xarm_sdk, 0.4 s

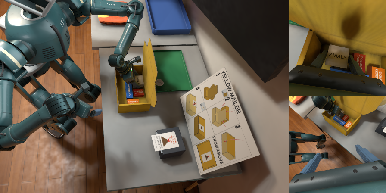R 429 -192 231, 1 57 -82, 100 0 1, 110. L 486 160 29, 46 33 -82, 59 -81 1, 66. Base. Camera 767 -522 1060, -16 50 -85, 87 48 12
right.set_servo_cartesian([428.6, -191.5, 230.8, 179.3, -34.7, 90.1])
right.set_gripper_position(850)
left.set_servo_cartesian([486.1, 159.9, 28.6, 179.4, -34.6, 36.7])
left.set_gripper_position(509)
base.move(0.0, 0.0, 0.0)

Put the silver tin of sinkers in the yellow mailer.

right.set_servo_cartesian([428.6, -191.6, 230.8, 179.3, -34.7, 90.1])
left.set_servo_cartesian([485.8, 160.0, 50.0, 179.3, -34.5, 36.7])
left.set_gripper_position(578)
